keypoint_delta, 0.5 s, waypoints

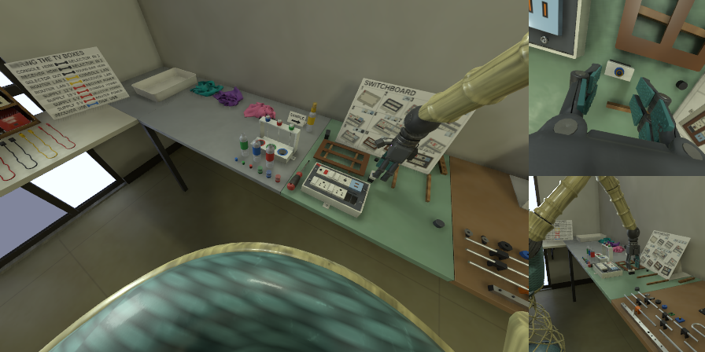R 476 535 466, 0 100 0, 54 1 84, 56. Base. Camera 601, 0 77 63, 100 0 0

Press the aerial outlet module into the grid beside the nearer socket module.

R499504499501501500501500500 B500500500
